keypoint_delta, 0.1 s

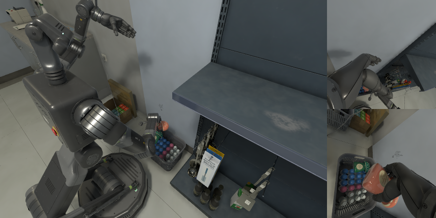R -82 1008 810, 25 97 -7, -20 13 97, 75, tips 15 5 125, 21 97 125, 4 93 125, -12 92 122, -28 95 107. L -208 292 866, 59 50 -63, -61 -23 -76, 96, tips 15 12 123, 21 -106 124, 4 -106 125, -13 -107 122, -28 -104 102. Camera 1501, -2 70 71, 100 3 0

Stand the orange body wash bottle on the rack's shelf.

R500497500498503516504499486t501537495i500477501m500489499r500500500l500498501 L499498499501500500501500501
